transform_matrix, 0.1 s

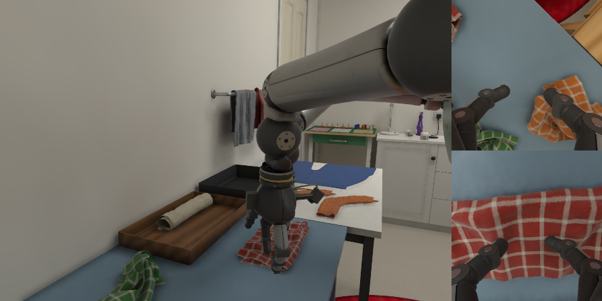R 515 23 42, 0 0 -100, 0 100 0, 44, tips 0 -32 145, 23 103 129, 0 30 146, -23 102 129. L 450 332 137, 5 -6 -100, -57 82 -7, 40, tips 0 30 145, 23 -103 129, 0 -28 147, -23 -102 129. Camera 283 869 448, 43 -88 -19, -90 -44 0
right matrix: -1.000 -0.001 0.001 0.515 -0.001 1.000 -0.003 0.023 -0.001 -0.003 -1.000 0.042; gripper: 0.044; thumb: 0.000 -0.032 0.145; index: 0.023 0.103 0.129; middle: 0.000 0.030 0.146; ring: -0.023 0.102 0.129
left matrix: -0.818 -0.574 0.046 0.450 -0.576 0.816 -0.059 0.332 -0.004 -0.074 -0.997 0.137; gripper: 0.040; thumb: 0.000 0.030 0.145; index: 0.023 -0.103 0.129; middle: 0.000 -0.028 0.147; ring: -0.023 -0.102 0.129

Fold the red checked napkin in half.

right matrix: -1.000 -0.001 0.003 0.514 -0.001 1.000 -0.003 0.023 -0.003 -0.003 -1.000 0.030; ring: -0.023 0.102 0.130
left matrix: -0.818 -0.574 0.046 0.450 -0.576 0.816 -0.059 0.332 -0.003 -0.075 -0.997 0.137; gripper: 0.041; index: 0.023 -0.103 0.130; middle: 0.000 -0.029 0.147; ring: -0.023 -0.103 0.129
